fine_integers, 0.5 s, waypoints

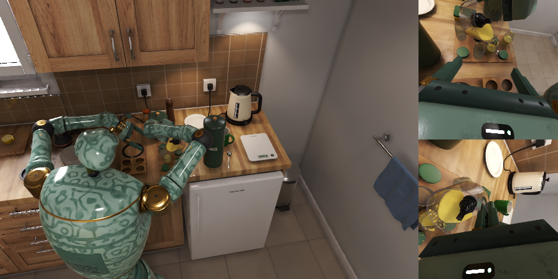R 601 -176 164, 70 -36 -62, 54 -29 79, 3. L 529 -8 135, 7 -78 -62, -99 -12 5, 110. Base. Camera -591 -523 1215, 74 10 -67, 16 -99 2
60128,-17560,16387,19747,11884,5955,334,52893,-823,13522,18101,-15579,8197,10951,0,0,0

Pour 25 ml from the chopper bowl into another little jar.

60100,-17549,16449,19744,11882,5958,0,52877,-823,13536,18080,-15602,8183,10951,-10,-26,-4
